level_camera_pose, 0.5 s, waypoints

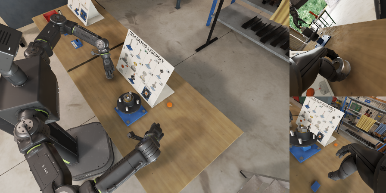R -6 755 280, -27 94 21, 62 0 78, 55, tips 13 6 105, 20 73 105, 6 73 105, -8 34 55, -18 33 50. L -279 902 764, 0 100 0, -28 0 96, 42, tips 13 -12 104, 20 -66 105, 5 -67 105, -8 -33 52, -17 -33 48. Base. Camera 936, -3 84 54, 100 3 0
R498689320473594521562500578055t500500500i500500500m500500500r500500500l500500500 L430725441500600500472500596042t500500500i500500500m500500500r500500500l500500500 B500500500

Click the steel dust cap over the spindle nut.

R498689320473594521562500578054l500500499 L438709429500600500472500596027t502467490i498518497m500518495r500500497l500500497
